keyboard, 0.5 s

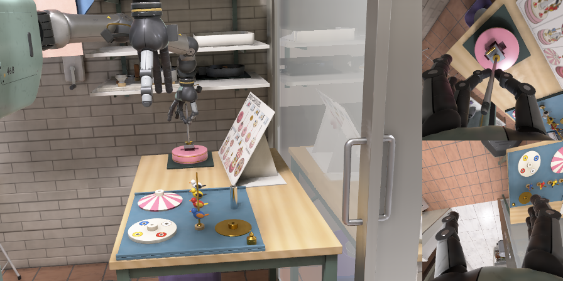R -125 148 917, 0 100 0, 4 0 100, 126, tips 0 -75 145, 23 74 147, 0 74 147, -23 74 147. L -117 415 1812, -5 100 5, 78 8 -63, 1, tips 0 11 144, 23 -78 145, 0 -8 146, -23 -78 145. Base. Camera 591, -1 27 96, 100 4 0

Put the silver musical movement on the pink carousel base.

L> d4 f5 w2 i2 e1 j2 x1
